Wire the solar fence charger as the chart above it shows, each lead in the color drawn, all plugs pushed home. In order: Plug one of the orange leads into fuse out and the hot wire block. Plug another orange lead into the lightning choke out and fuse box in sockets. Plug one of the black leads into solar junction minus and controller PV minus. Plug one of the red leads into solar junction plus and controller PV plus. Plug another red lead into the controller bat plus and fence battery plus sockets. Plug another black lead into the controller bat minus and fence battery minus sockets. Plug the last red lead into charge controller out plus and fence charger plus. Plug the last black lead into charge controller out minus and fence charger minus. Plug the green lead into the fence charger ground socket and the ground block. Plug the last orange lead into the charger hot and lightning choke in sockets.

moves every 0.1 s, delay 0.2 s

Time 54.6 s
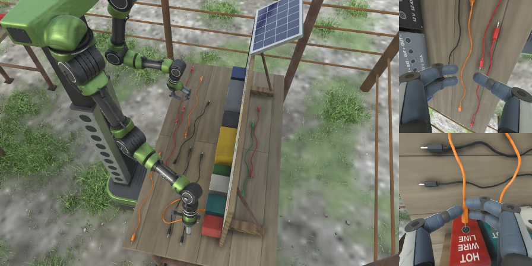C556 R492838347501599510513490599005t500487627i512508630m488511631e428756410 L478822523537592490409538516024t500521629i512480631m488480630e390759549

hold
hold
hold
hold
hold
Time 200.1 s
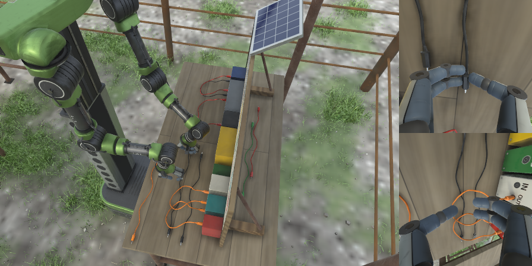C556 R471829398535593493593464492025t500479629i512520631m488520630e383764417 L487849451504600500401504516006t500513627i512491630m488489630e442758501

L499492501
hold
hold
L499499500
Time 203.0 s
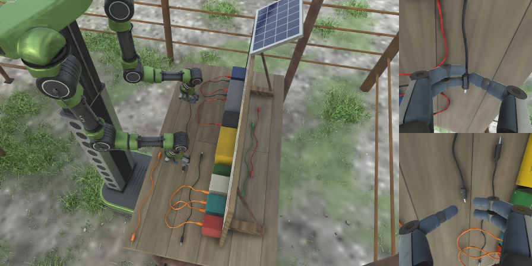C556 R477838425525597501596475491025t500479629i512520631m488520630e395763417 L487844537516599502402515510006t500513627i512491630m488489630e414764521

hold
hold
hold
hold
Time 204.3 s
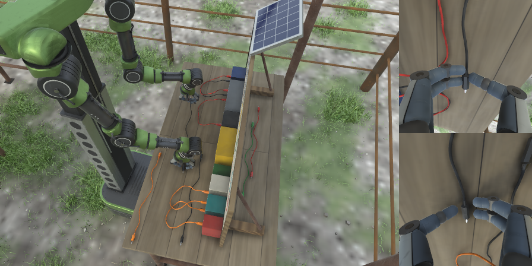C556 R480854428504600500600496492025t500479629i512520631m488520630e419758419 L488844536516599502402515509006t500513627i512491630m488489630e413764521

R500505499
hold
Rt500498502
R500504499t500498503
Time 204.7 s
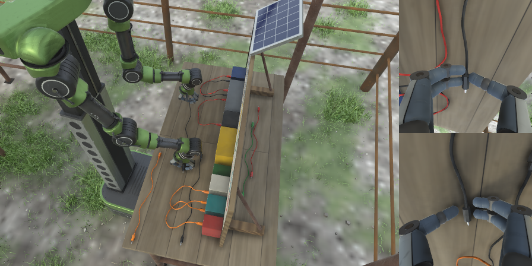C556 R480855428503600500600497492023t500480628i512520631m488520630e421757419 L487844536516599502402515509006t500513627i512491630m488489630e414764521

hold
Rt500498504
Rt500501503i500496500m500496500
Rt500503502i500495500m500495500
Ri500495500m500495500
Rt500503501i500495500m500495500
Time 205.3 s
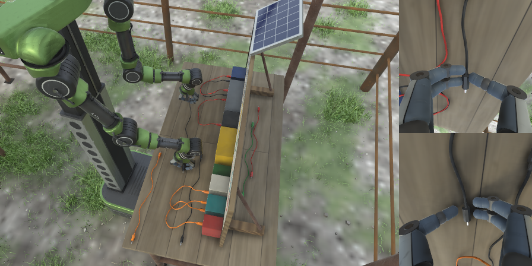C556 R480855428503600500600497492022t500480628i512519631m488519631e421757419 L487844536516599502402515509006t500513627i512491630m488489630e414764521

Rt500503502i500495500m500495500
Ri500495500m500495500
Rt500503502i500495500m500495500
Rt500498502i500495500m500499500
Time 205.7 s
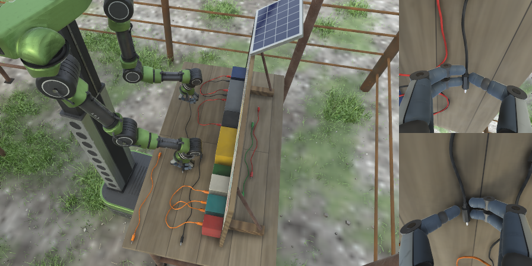C556 R480855428503600500600497492011t500485628i512512631m488512631e421757419 L487844536516599502402515509006t500513627i512491630m488489630e414764521

Ri500495500m500501500
Rt500500501i500498499m500498499
Rt500505498i500496497m500494497
Rt500510495i500493495m500491495
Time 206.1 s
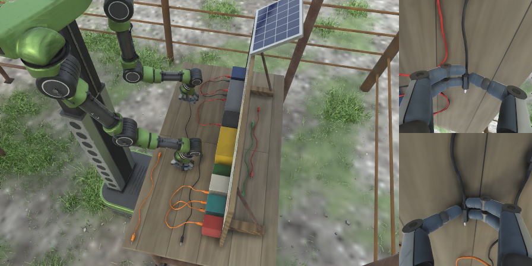C556 R480855428503600500600497492009t500484628i512508631m488512631e421757419 L487844536516599502402515509006t500513627i512491630m488489630e414764521

Rt500511495m500491495
Ri500493496
hold
hold
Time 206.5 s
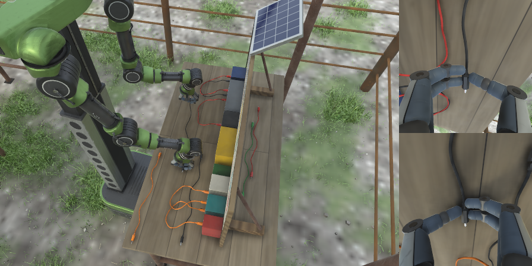C556 R480855428503600500600497492006t500486626i512508629m488510629e421757419 L487844536516599502402515509006t500513627i512491630m488489630e414764521

R498494500t500508497 L499491500501500497500
R498485501500500498500i500494497m500492497 L498483500501500495500
R499472504501500493500t500507497 L498477499501500493500
R498462507502500487500 L497476499501500492500
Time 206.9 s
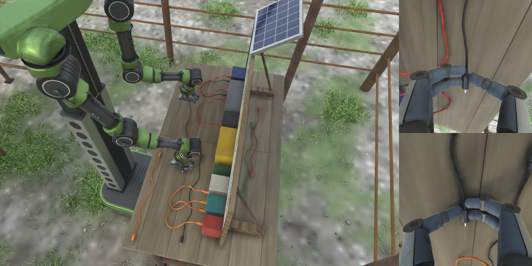C556 R480854428504600500600496492006t500486627i512508630m488510630e419758419 L488842536518598503402518509006t500513627i512491630m488489630e411764521

R497454508502500482500 L497476500502500491500
R496451506503500480500 L498476500502500491500
R497455503503500482500 L498480500501500493500
R497465501502500486500 L499485500501500495500
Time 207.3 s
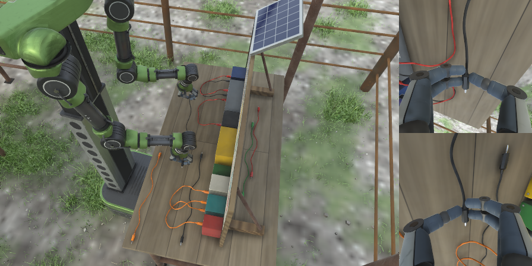C556 R480839430522598502597478491006t500486627i512508630m488510631e401763418 L487833536528596505404527510006t500513627i512491630m488489630e404763520

R499478500501500491500 L500491500
R499488500500500495500 L500495500500500498500
R500495500500500497500 L499498500500500499500
hold
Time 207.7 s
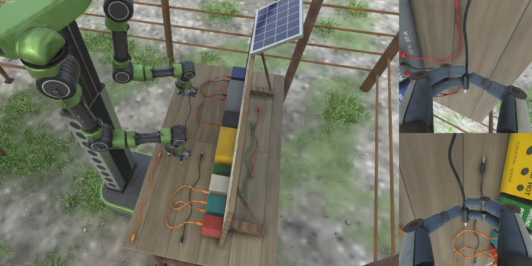C556 R480829430535594504594466491006t500486627i512508630m488510631e392764417 L487829536532594506406532510006t500513627i512491630m488489630e401762520

hold
hold
hold
hold
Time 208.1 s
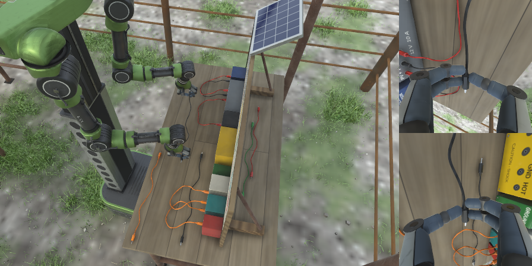C556 R480829430536593504593465491006t500486627i512508630m488510631e391764417 L487829536533594506406532510006t500513627i512491630m488489630e400762519

hold
B501505503
B503518510
R499499502 B505533517
B506544523
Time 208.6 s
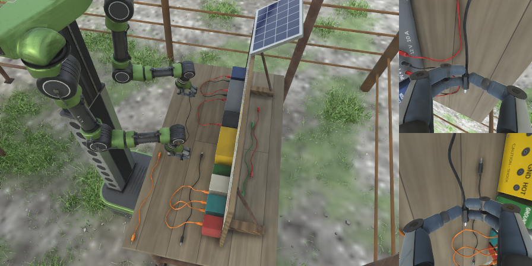C556 R481829431536593505593465491006t500486627i512508630m488510631e393764420 L487829538533594506406532510006t500513627i512491630m488489630e401762522

B507548525
B507545524
B505534518
B503518510
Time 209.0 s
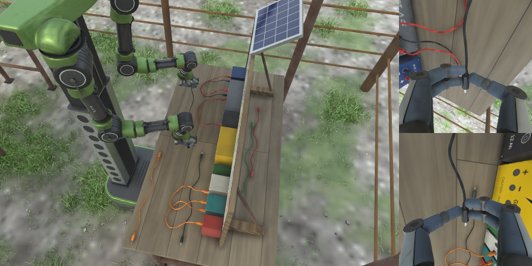C556 R491829457535593507594465498006t500486627i512508630m488510631e405764438 L491830563532594508405532503006t500513627i512491630m488489630e406762541

hold
hold
R498500496501500500500
R501500502
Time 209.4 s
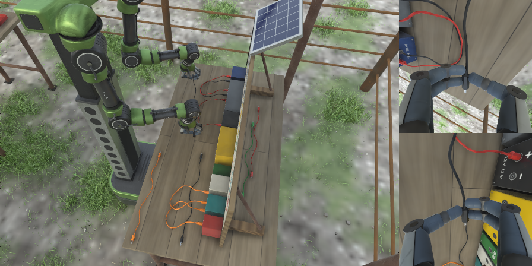C556 R495829466535593508594465500006t500486627i512508630m488510631e407764442 L491829572532594509405532501006t500513627i512491630m488489630e406762546

hold
hold
hold
hold
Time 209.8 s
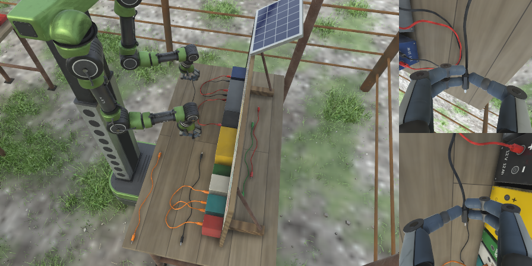C556 R495829464535593508594465500006t500486627i512508630m488510631e408764442 L491829571532594509405532501006t500513627i512491630m488489630e407762546

hold
hold
hold
hold
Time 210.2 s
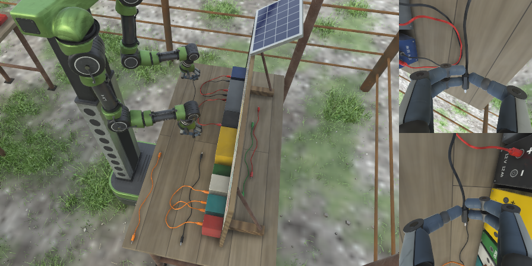C556 R494829465535593508594465500006t500486627i512508630m488510631e407764443 L491829571532594509405532501006t500513627i512491630m488489630e407762546

hold
hold
hold
hold
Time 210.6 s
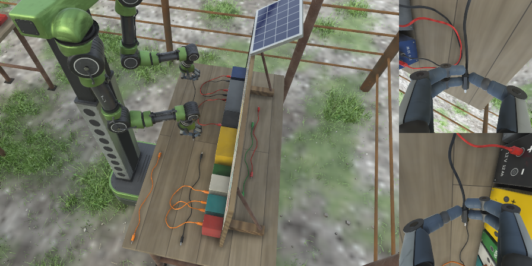C556 R495829465535593508594465500006t500486627i512508630m488510631e408764443 L492829571532594509405532501006t500513627i512491630m488489630e407762546

R500499500500495500500 L503499493502508502500
R503499500500489499500 L508500487503515504500
R505500501499485499500 L513500482504521505500
R505500501499484499500 L514500481504522505500
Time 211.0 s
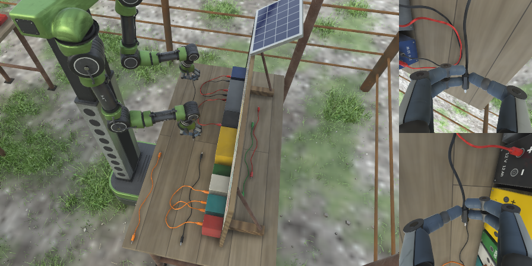C556 R495829465535593509594465503006t500486627i512508630m488510631e408764443 L492829570531595509405531506006t500513627i512491630m488489630e408762547

R505500501499484499500 L514500481505522505500
R505499501499484499500 L513500481505522505500
R505499501499485499500 L513500481504522505500
R505499501499485499500 L513500481504522505500
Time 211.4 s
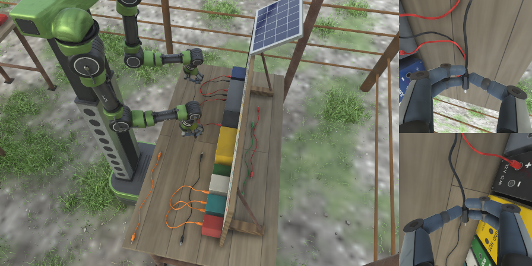C556 R497829466533593516590464523006t500486627i512508630m488510631e410763443 L498830563526596506409522535006t500513627i512491630m488489630e413763549

R505499501499484499500 L513500481504522505500
R505500501499484499500 L513500481505522505500
R505500501499484499500 L514500481505522505500
R505499501499484499500 L513500481505522505500
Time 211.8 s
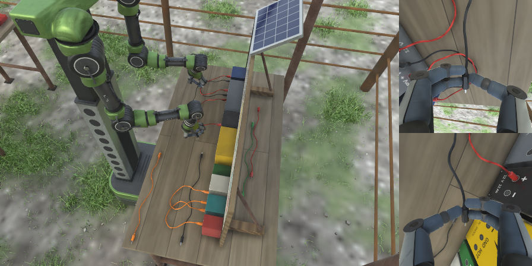C556 R499829466531593520585463538006t500486627i512508630m488510631e413763444 L502830557522597505419515556006t500513627i512491630m488489630e419764550

R505499501499484499500 L514499481504522505500
R505499501499484499500 L513500481504522505500
R505499501500485499500 L514500481504522505500
R505499501500485498500 L513500481505523505500
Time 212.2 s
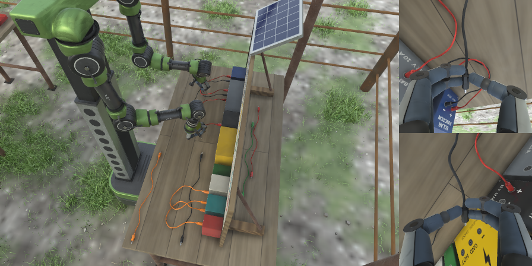C556 R501829467527593525574463556006t500486627i512508630m488510631e415763444 L508830550516599505439506579006t500513627i512491630m488489630e426764549

R505499501500485498500 L513500481505523505500
R505499501499484499500 L513500480505522505500
R505499502499484499500 L513500480504522505500
R505500502499484499500 L513500481504522505500
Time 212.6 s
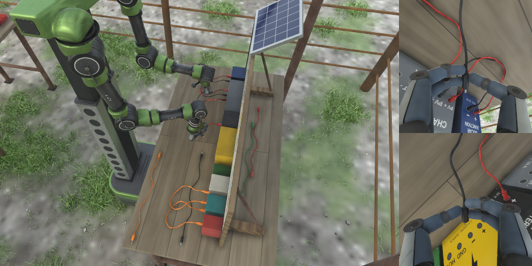C556 R503829467524592530563462568006t500486627i512508630m488510631e417763445 L513830544512599507460499591006t500513627i512491630m488489630e431763547

R505500502499484499500 L513500481504522505500
R506499501499484498500 L514499481505522505500
R506499501499484498500 L513500480505522505500
R505499501499484499500 L514500481505522505500
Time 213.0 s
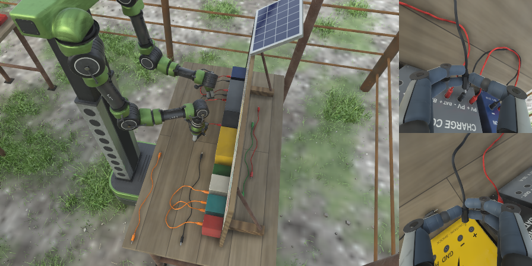C556 R505829468519593533548462579006t500486627i512508630m488510631e419762445 L518831537507599509485492599006t500513627i512491630m488489630e437763545

R505499501499484499500 L514502481504522505500
R505499502499485499500 L515505481504521505500
R505499502499485499500 L514512485503516503500
R505499502499485499500 L513518490502509502500
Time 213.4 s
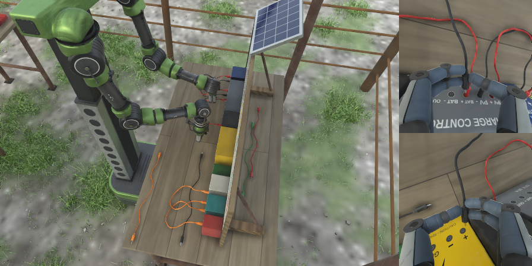C556 R508829469513593535529463588006t500486627i512508630m488510631e422762446 L524832530503599514516485598006t500513627i512491630m488489630e442762541

R504499501500487499500 L510519495
R503499501500490499500 L507516498500501500500
R502499500500494499500 L504510499
L501505500
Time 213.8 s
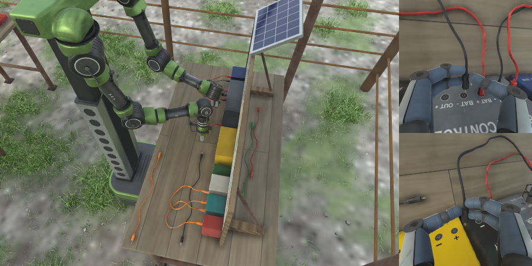C556 R509829469508593536515463592006t500486627i512508630m488510631e424761446 L528837527502599516524484596006t500513627i512491630m488489630e448760538

hold
R499499500500499500500
hold
hold
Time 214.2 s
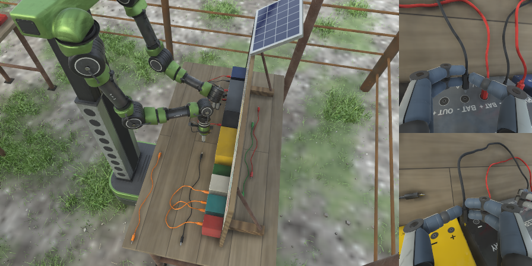C556 R510829469507593536512463592006t500486627i512508630m488510631e424761446 L529839527502599516524484596006t500513627i512491630m488489630e449760537

R499500500
hold
hold
hold
hold
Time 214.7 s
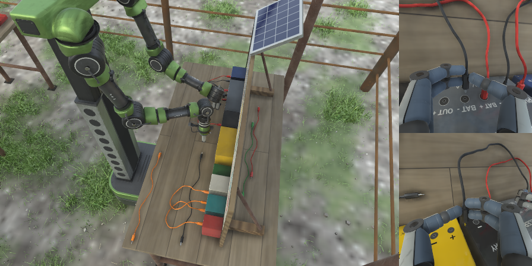C556 R510829469507593537511463592006t500486627i512508630m488510631e424761446 L529839527503599516524484596006t500513627i512491630m488489630e449760537

L503499499
L507499498
L510499498
L509499498
L507500499
L507499498
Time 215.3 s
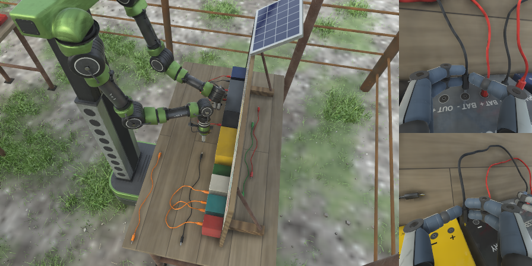C556 R510829469507593537511463592006t500486627i512508630m488510631e424761446 L532840527502599516524484596006t500513627i512491630m488489630e452758536

L506499499
L505499499
hold
hold
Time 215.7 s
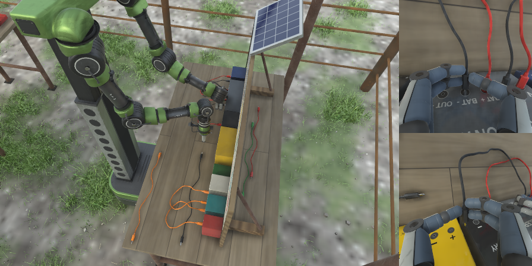C556 R510829469507593537511463592006t500486627i512508630m488510631e424761446 L534840526502599516524484596006t500513627i512491630m488489630e454757535

L502499499
hold
hold
hold
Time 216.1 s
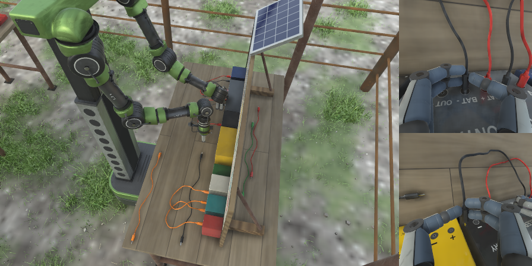C556 R510829469507593537511463592006t500486627i512508630m488510631e424761446 L534840526503599516524484596006t500513627i512491630m488489630e455757535

hold
hold
L504499499t500490495i500508495m500510495
L508499499t500490494i500509495
L511498498t500490494m500511494
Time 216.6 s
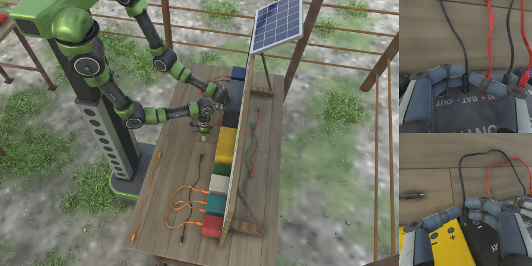C556 R510829469507593537511463592006t500486627i512508630m488510631e424761446 L534840526502599516524484596005t500513627i512491630m488489630e455757535

L513498497t500490494
L514498497
L513498497
hold
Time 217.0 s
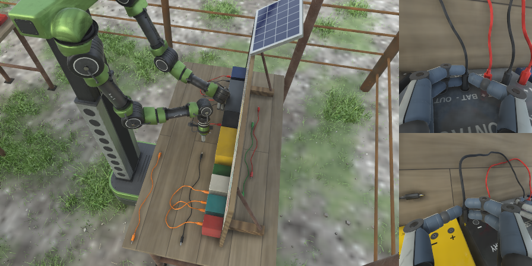C556 R509829469507593537511463592006t500486627i512508630m488510631e424761446 L536840526502599516525484596005t500512626i512491630m488489631e459756534

hold
hold
hold
hold
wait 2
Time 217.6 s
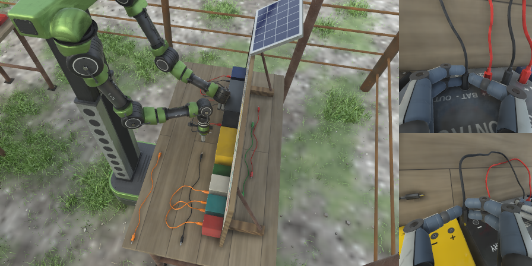C556 R509829469507593537511463592006t500486627i512508630m488510631e424761446 L537840526502599516525484596005t500512626i512491630m488489631e459755534

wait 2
L504499499
L499500501500500500500t500493496i500507496m500508495
L499500501t500501500i500498499m500500498
L499500501t500507502i500491500m500493499
Lt500509503i500489501m500492500
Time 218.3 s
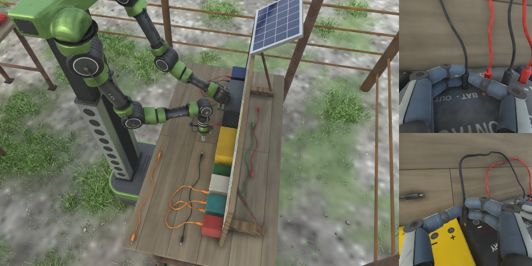C556 R510829469507593537511463592006t500486627i512508630m488510631e424761446 L536840526503599516525484596005t500512626i512491630m488489631e457756534

L498497500t500509503i500490501m500492500
L493486499500499500500t500504502i500495501m500496501
L488474499499497500500
L484473501497492499500
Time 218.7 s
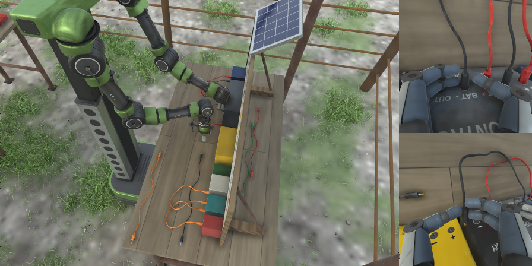C556 R510829469507593537511463592006t500486627i512508630m488510631e424761446 L537839526503599516525484596024t500521629i512480631m488481630e456757535

L483479503495486497500
L483487506494482496500
L484492506493480495500
L485494507493480495500
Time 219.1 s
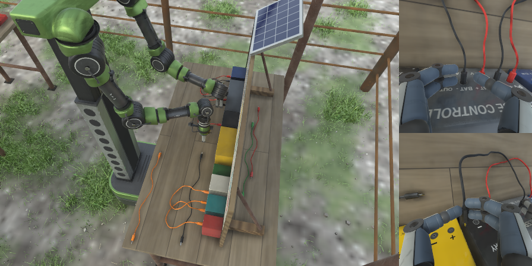C556 R510829469507593537511463592006t500486627i512508630m488510631e424761446 L531831527504599512511488599025t500522630i512480631m488480631e450759538

R500499501 L486495507493480495500
R502500506 L486495507492480495500
R505501511 L485496507492479495500
R507502515 L485495507492479495500
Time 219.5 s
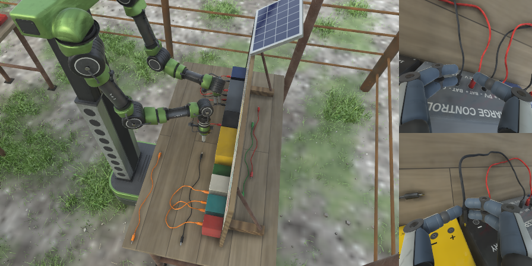C556 R510829469507593537511463592006t500486627i512508630m488510631e424761446 L527829528508600505489496599025t500522630i512480631m488480631e444761541

R508501517 L485495507493479496500
R507502517 L485495507493480496500
R508502516 L485496507493480495500
R507504514 L486497506492480494500
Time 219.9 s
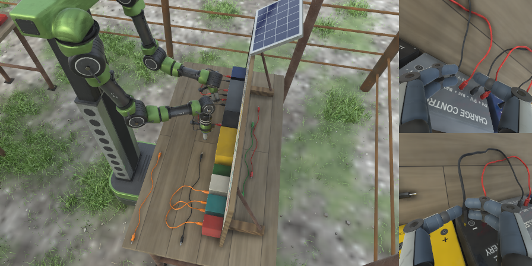C556 R513830475507593536511463592006t500486627i512508630m488510631e428760449 L521827531514599498461507592025t500522630i512480631m488480631e439762544

R508505512 L487498506492480494500
R506506508 L487499506492481494500
R505506505 L487499506492481493500
R504506502 L486498506492481493500
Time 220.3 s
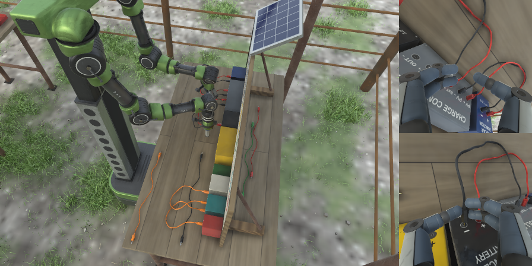C556 R516832480507593536511463592006t500486627i512508630m488510631e432758451 L517827533523597494442519579025t500522630i512480631m488480631e432763547

R503506501 L486497506492480494500
R502507500 L486496506492480494500
R502507499 L486495506492480495500
R503507499 L485495506492480495500
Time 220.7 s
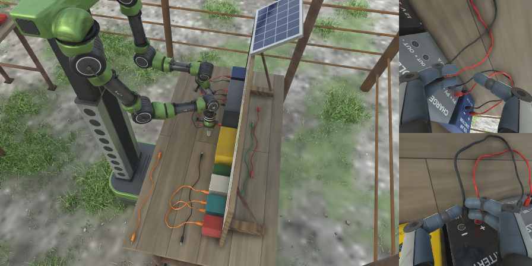C556 R517834481507593537511463592006t500486627i512508630m488510631e435758451 L513826535531595491428530563025t500522630i512480631m488480631e423764550

R503507499 L484494506492479496500
R502507499 L483493506492479496500
R502507499 L483493506493480497500
R502505499 L485493505494483498500
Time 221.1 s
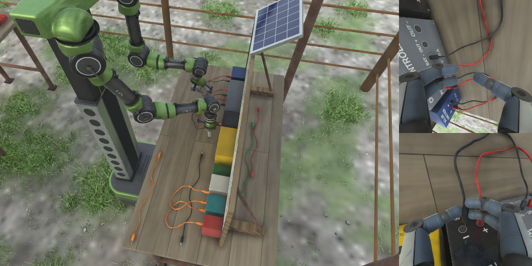C556 R518837480506593537511463592006t500486627i512508630m488510631e437757452 L508824537540591492416540537025t500522630i512480631m488480631e415763551

R501504499 L488494503495487498500
R501502499 L493496502497492499500
L495498501
L498499500499498500500
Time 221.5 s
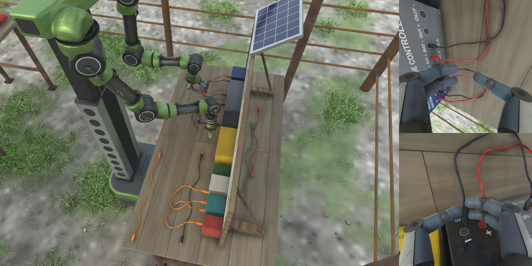C556 R519839480507593537511463592006t500486627i512508630m488510631e438756452 L504822538544590493412544519025t500522630i512480631m488480631e409763552

hold
hold
hold
hold
